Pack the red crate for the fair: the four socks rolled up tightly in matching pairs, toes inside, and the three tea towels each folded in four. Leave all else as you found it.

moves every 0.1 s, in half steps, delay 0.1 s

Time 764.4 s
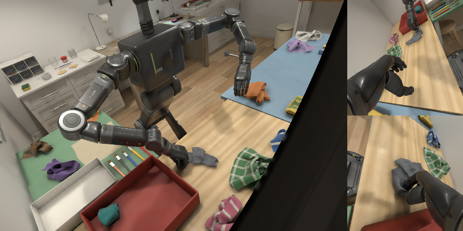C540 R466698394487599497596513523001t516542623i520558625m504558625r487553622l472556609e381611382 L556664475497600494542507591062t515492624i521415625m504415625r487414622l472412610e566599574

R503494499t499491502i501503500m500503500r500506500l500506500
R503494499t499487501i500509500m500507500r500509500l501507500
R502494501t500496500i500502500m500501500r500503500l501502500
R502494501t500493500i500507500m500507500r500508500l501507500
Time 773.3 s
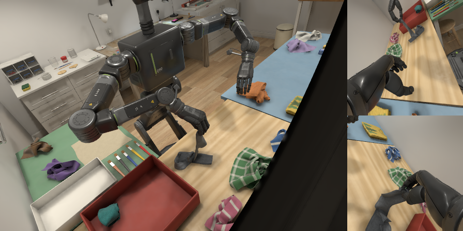C540 R497655403513599496595487473000t516544621i522559625m504558624r487555622l472557610e396609377 L561664480497600493541507591060t515491624i521416625m504416625r487415622l472413609e563599578

R530412523498482480500e512470496 L532498529500498500500
R539420528498482480500 L532498529
R542432530498480480500 L534498530
R544448531497482482500 L530498527503498499500
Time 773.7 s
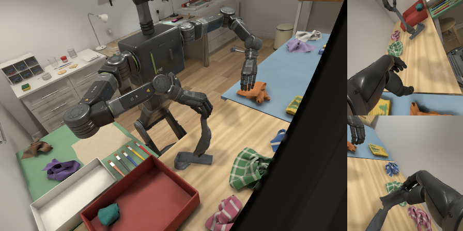C540 R504637408527596497595473487000t516544621i522559625m504558624r487555622l472557610e397603376 L567664486497600493540508591060t515491624i521416625m504416625r487415622l472413609e560599582

R544470531498484485500 L527498525
R547484531499486490500 L523498521500498500500
R550492533500486496500 L519498516
R556494536499488497500 L510500511
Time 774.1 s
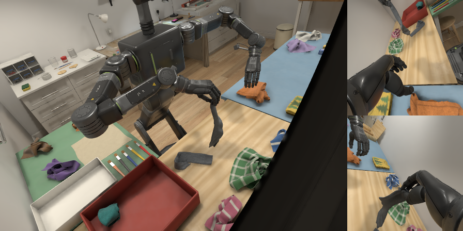C540 R514629415537593500593463499000t516544621i522559625m504558624r487555622l472557610e406603375 L573664492497600494539507592060t515491624i521416625m504416625r487415622l472413609e558598584

R556494538499488497500
R560494541502488497500e572500504
R563494543502488497500e576498509
R566494542499488497500e579500512
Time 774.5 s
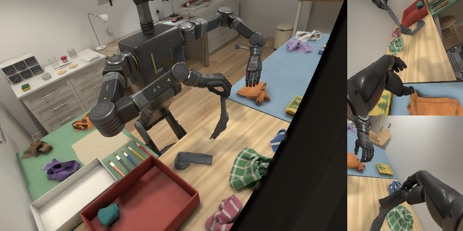C540 R527628424539592503592461508000t516544621i522559625m504558624r487555622l472557610e421603375 L575664493497600493539507592060t515491624i521416625m504416625r487415622l472413609e558598585

R569496544499488497500e580504518 L498498499
R573496549502490497500e584502523
R577496551502490497500e582496526
R575498550499490497500e583502533
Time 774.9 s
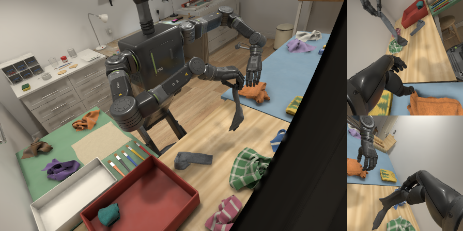C540 R542627434540592507590460515000t516544621i522559625m504558624r487555622l472557610e439603379 L575664493497600493539507592060t515491624i521416625m504416625r487415622l472413609e558598585

R570496547499490497500e576502536
R560496541500490496500e560498532
R545498530
R526496518499496497500
